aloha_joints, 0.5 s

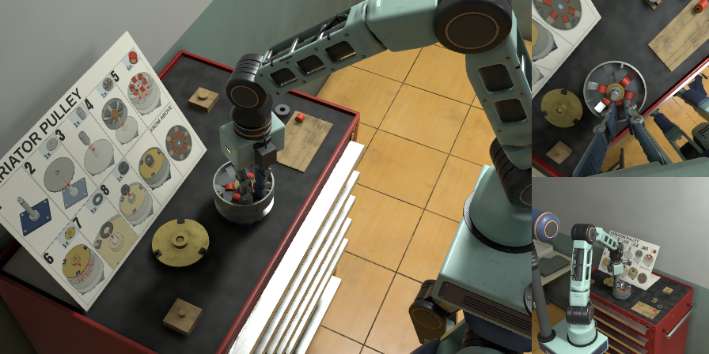R joints -33 23 -18 109 9 49 40, 460 143 79, 0 0 -100, -49 -87 0, 17. Torso joints 428. Base. Camera 89 809 1085, 29 -55 -78, -89 -46 0
[-0.581, 0.400, -0.316, 1.906, 0.165, 0.858, 0.690, 0.12, 0.428, 0.000, 0.000, 0.000]

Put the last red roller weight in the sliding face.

[-0.575, 0.352, -0.322, 1.877, 0.140, 0.933, 0.672, 0.12, 0.428, 0.000, 0.000, 0.000]
